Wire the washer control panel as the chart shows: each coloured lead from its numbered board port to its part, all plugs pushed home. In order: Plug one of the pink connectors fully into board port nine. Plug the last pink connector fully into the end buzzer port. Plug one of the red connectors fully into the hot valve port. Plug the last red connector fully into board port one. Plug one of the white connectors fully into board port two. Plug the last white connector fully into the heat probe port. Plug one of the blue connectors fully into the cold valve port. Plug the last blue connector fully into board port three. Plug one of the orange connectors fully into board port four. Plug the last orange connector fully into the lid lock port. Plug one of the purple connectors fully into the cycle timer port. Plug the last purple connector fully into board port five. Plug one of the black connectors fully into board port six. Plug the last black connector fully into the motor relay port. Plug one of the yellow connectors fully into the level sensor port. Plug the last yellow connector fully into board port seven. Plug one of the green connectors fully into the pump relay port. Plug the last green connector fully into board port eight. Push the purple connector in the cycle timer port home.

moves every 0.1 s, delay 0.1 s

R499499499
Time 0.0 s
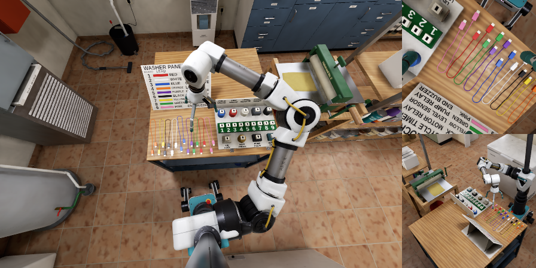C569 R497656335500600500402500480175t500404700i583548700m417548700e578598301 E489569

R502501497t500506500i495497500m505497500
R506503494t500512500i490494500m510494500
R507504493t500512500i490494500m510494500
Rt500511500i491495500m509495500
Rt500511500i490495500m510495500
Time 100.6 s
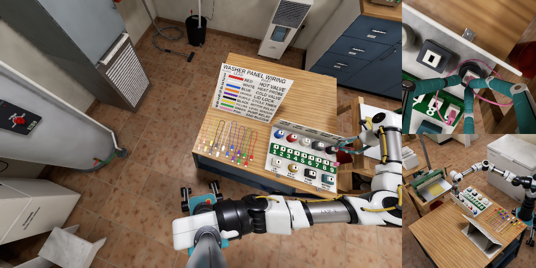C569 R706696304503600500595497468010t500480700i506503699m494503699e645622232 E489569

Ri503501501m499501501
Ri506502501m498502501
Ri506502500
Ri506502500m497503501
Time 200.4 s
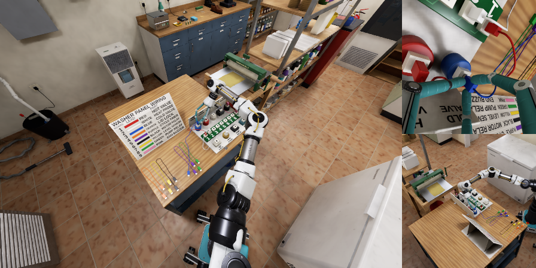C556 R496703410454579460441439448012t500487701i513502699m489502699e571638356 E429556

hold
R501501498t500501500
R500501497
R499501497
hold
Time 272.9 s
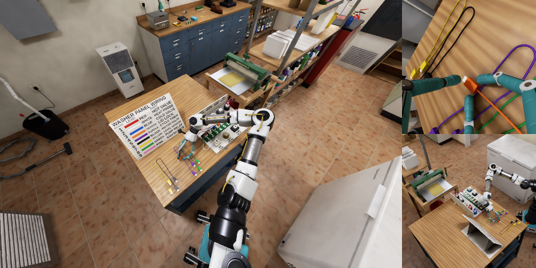C556 R466720346455571445545571555029t500479699i518510700m481511699e576630353 E429556

Rt500504500i495498500m503499501
Rt500504500i496498500m504500501
Rt500504500i496498500m504501501
Rt500504500i496498500m505501500
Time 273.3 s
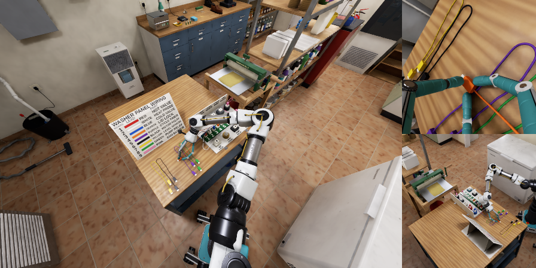C556 R466721346455571446545570555018t500485699i512506699m484506699e575630353 E429556

Rt500504500i496498500m505501500
Rt500504501i500501500m501503501
Rt500504500
Rt500505500m501504500
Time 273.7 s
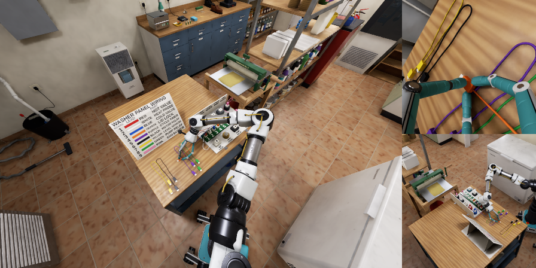C556 R466721346455571446545570555013t500490700i511505700m484505699e575630353 E429556

Rt500506500
hold
Rt500503498i494498498m506500499
R500501499t500507496i489494496m512497497
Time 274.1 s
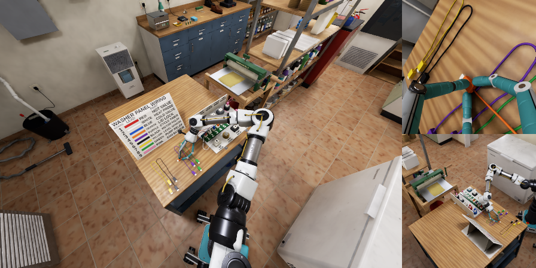C556 R466721346455571446545571555011t500494700i512506700m484506699e575630353 E429556

Rt500507497
Rt500507498i488494496m512497497
Rt500508497i487494495m513496496
Rt500509497i486493495m514496496
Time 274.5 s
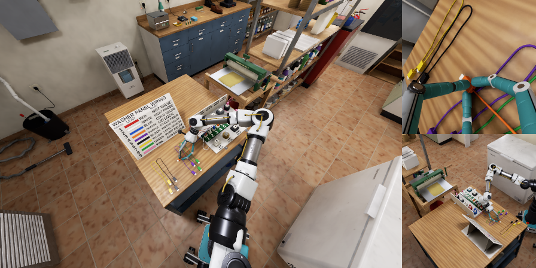C556 R466721346455571446545571555008t500495699i510505699m486504699e575630353 E429556

Rt500510496i485492494m516495495
Rt500511496i484492494m517494495
R500495498t500512496i482491493m518494494
R501485499t500513495i481490492m520493493
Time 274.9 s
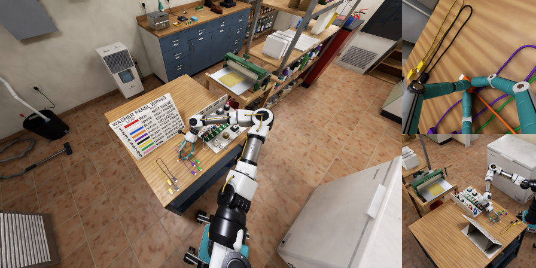C556 R466721346455571445545571555007t500496698i510504699m486504699e575630353 E429556

R504469501503496503500
R510452507508489508500
R517440513514481514500
R522433518519474519500
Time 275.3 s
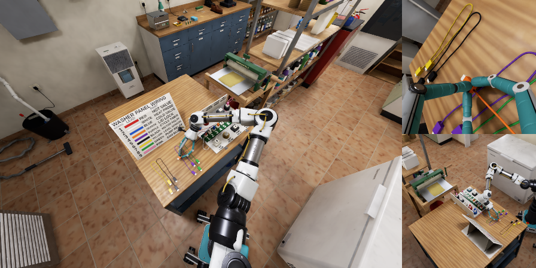C556 R467712347455571446538570560005t500499697i510505699m486505699e578628351 E429556

R525430521522470522500
R527429523524467523500
R528429523524466523500
R528429524524466522500
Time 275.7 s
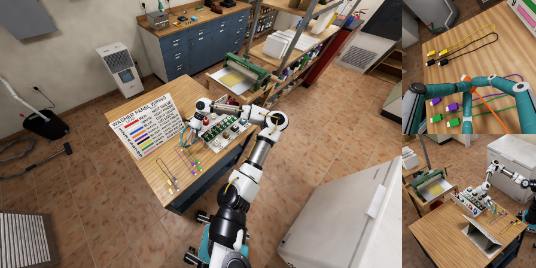C556 R475690355455573449500557582005t500499697i510505699m486505699e585625346 E429556

R528430523524466522500
R529433522524466522500
R529439520524465521500
R531447518524465521500
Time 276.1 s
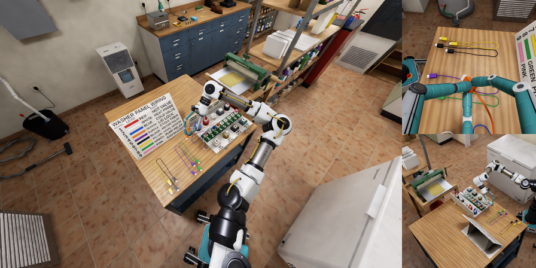C556 R483669363455575452457529586005t500499697i510505699m486505699e590629344 E429556

R531456515524464520500
R533466513524464520500
R534477509524464520500
R535487506523464519500
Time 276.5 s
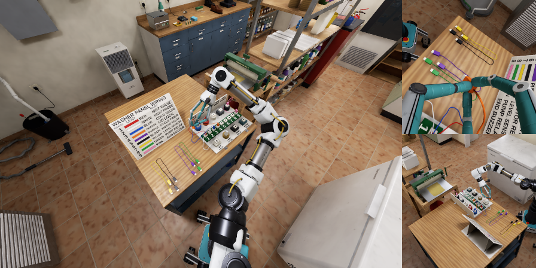C556 R493656368456578455424495565005t500499697i510505699m486505699e590633345 E429556

R537496503523464519500
R538504501524463518500
R538509501524463518500
R538511500524463518500e520510485
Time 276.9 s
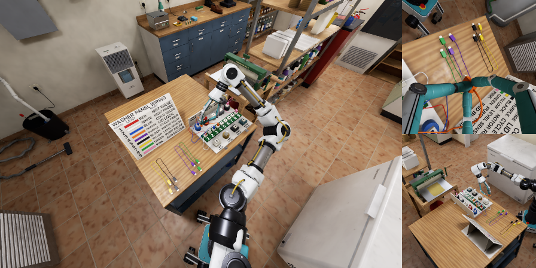C556 R505655370456579458410465526005t500499697i510505699m486505699e594638343 E429556

R538513500523463517500e522504481
R538516500523463517500e523500478
R538526500522464516500e524500476
R538540503521466514500e524508476
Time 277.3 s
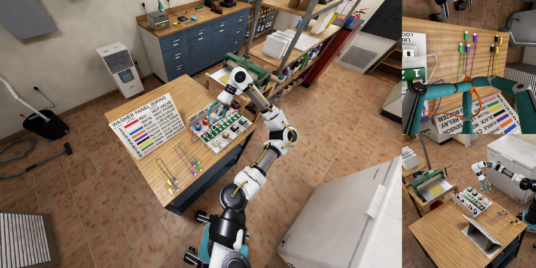C556 R516660371457581461418447479005t500499697i510505699m486505699e601641337 E429556

R534553505517472512500
R528564507512480508500
R521569508507489505500
R515572508
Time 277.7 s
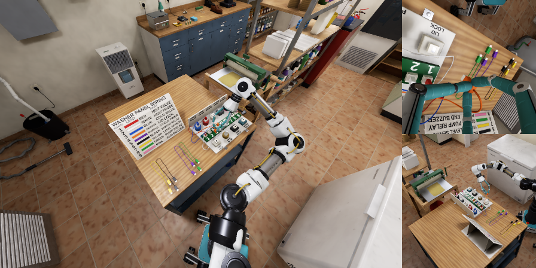C556 R526677374458582462436443448005t500499697i510505699m486505699e608645330 E429556

R512566507502498500500
R509555505
R506538503
R504521501
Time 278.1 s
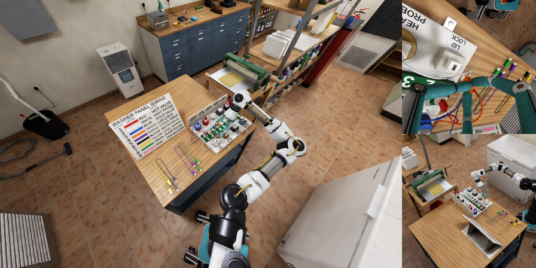C556 R530698376458582462438443445005t500499697i510505699m486505699e611650327 E429556

R502508500
hold
hold
hold
R503502499501499503500
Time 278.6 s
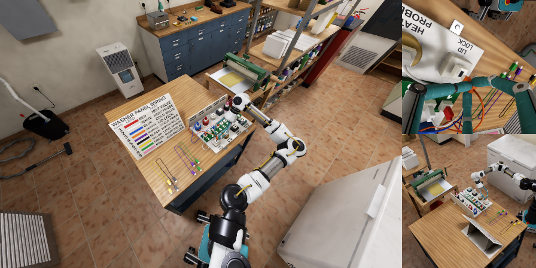C556 R531702377458583463438444445005t500499697i510505699m486505699e612650326 E429556

R504505499502499506500
R504507499502499507500
R503506499
R501504498500500503500
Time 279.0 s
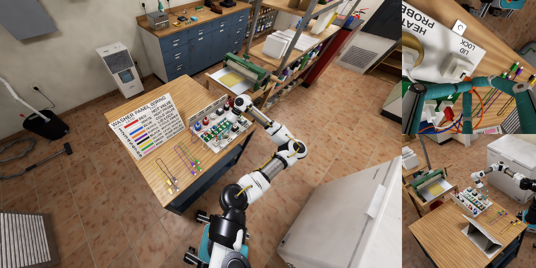C556 R531703377454581464441442444005t500499697i510505699m486505699e613652325 E429556

R500503498
R500503498499500501500
R500503498499500502500
hold
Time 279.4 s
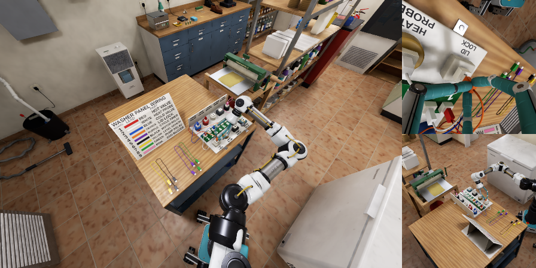C556 R531705377453580463442440444005t500499697i510505699m486505699e613653324 E429556

hold
hold
R500499499
R500497499
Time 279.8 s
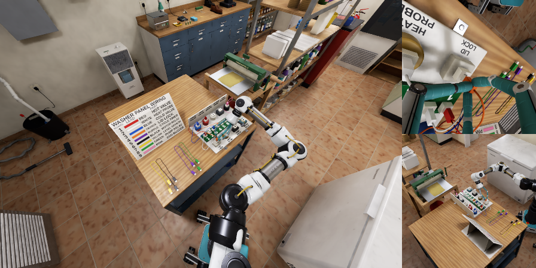C556 R531705377452579463443439444005t500499697i510505699m487505699e613654324 E429556

R499497499500500499500
R497497498501500498500
R497498498
R498500498
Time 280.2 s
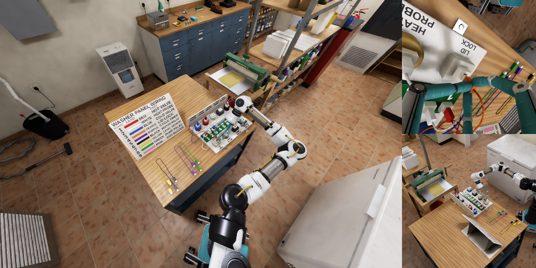C556 R531705377453580463443440444005t500499697i510505699m487505699e613653324 E429556

R499502498500500501500
R500503499499500502500
R501502499
hold
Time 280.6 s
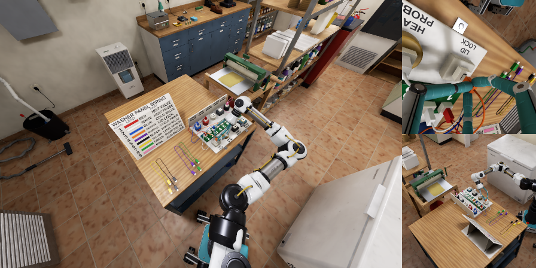C556 R530705377452580463443440444005t500500697i510505699m487505699e613654324 E429556

hold
hold
Rt500491503i488493495m512494496
Rt500489504
Rt500489504m512495496
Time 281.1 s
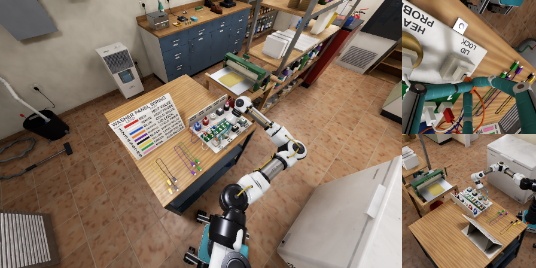C556 R530705377452579462443439445005t500499697i510505699m486505699e613654324 E429556

Rt500494502i488496496m512497496
Rt500502499
Rt500505498i490497497
hold
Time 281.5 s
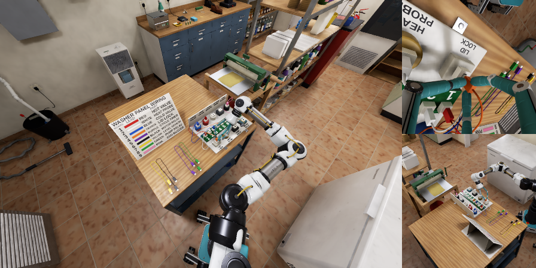C556 R530705377452579462443439444012t500488701i510504699m486503699e613654325 E429556

hold
hold
R499501498t500504499
R498502497t500506499
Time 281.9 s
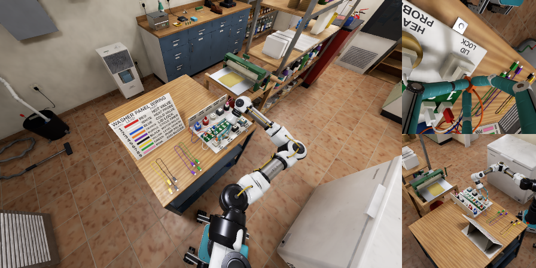C556 R530705377452579462443439444009t500493699i511504699m487504699e613654325 E429556

Rt500507498
hold
R499501498i489494496m511495496
Rt500503499m511494496
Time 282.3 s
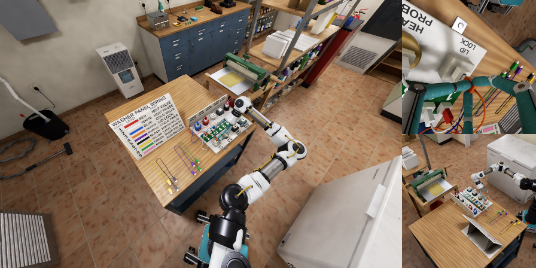C556 R530706376452579462443439445007t500497698i511506700m487505699e613654325 E429556

hold
hold
Rt500497500i479489490m525489489
Rt500496501i478488490
Rt500496501i478489490m524490490
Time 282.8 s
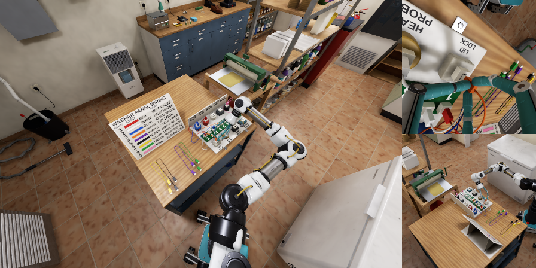C556 R530706376452579462443439445007t500496698i511505699m487504698e613654325 E429556

Ri478493491m523494491
Rt500502500
Rt500505499
hold
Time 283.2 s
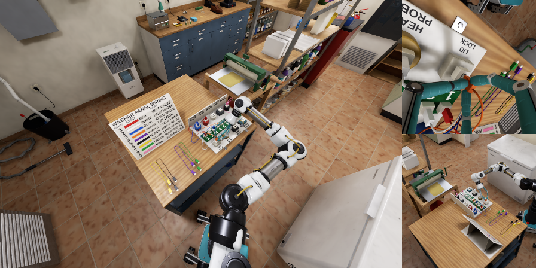C556 R530705376452579462443439445008t500492699i511502698m488502697e613654325 E429556

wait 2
Rt500503499
R501502499t500505498
R501503499t500506498
R500505499t500508498
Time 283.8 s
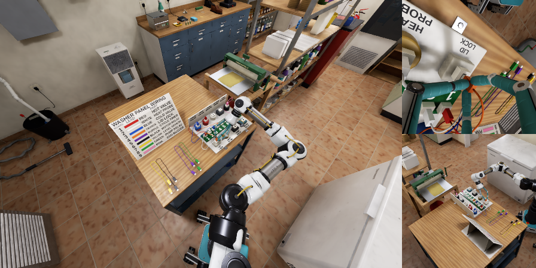C556 R530706376452579462443439444007t500494699i511503699m488502697e613654325 E429556

R500506498t500508498
R499507498t500508498e498506503
hold
hold
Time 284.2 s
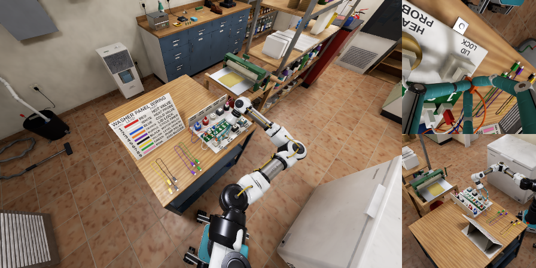C556 R530707377452579463444439444006t500497698i511506699m488505698e613654325 E429556

Rt500497501
Rt500495501
R500501499t500494501
R501499499t500495500
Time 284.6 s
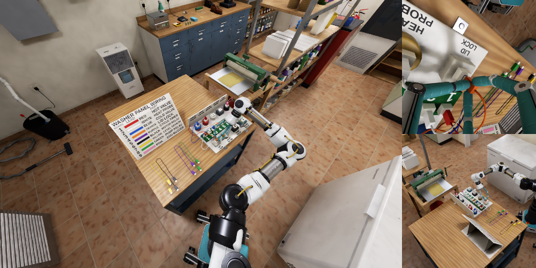C556 R530707377452579463444439444007t500495699i511505699m488505698e613655325 E429556

Rt500498500i478492491
Rt500502500m522494492
hold
hold
R500500499t500504499
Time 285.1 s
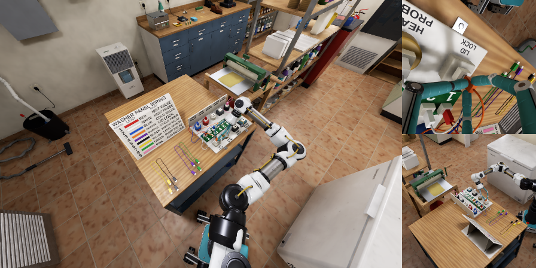C556 R530706377452579462443439444008t500492699i512504698m488503697e613655325 E429556

Rt500506498
Rt500487499i510506500m488507500
Rt500490498i514508500m487507499
Rt500489498i514508499m488507498
Rt500493501i506504501m494504501
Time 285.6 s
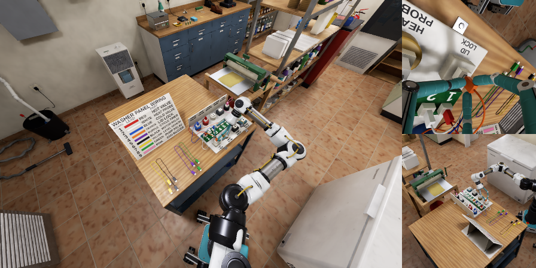C556 R530706376452579462443439444024t500485698i518508698m481507697e613655325 E429556

Rt500496502i496500501m503501502
Ri493498501m506500503
Rt500501501i494498501m506499502
hold
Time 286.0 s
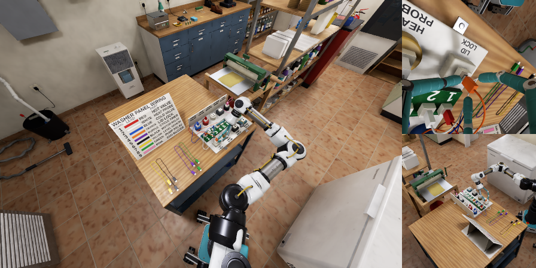C556 R530706376452579463443439444032t500480699i520511699m479511698e613655324 E429556

hold
Rm501500500
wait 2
R500495499503500496500
R500491499506500492500t500499500
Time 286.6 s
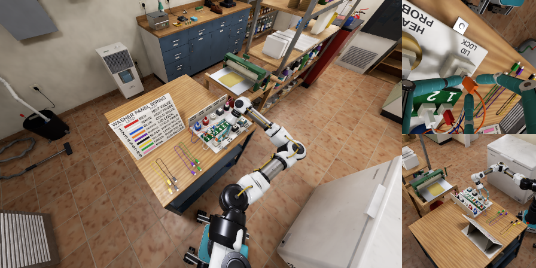C556 R530706376452579462443439444027t500481699i518510700m482510699e613655324 E429556

R499487498510500487500
R497485496513500483500
R495486494518501475500
R492487493522502469500e490469509
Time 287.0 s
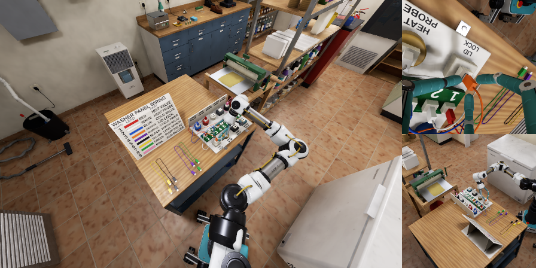C556 R530704377464589472435454439028t500480699i518510700m482510699e613650324 E429556

R491489492523502470500
R492491493521502475500
R495493495514501484500
hold
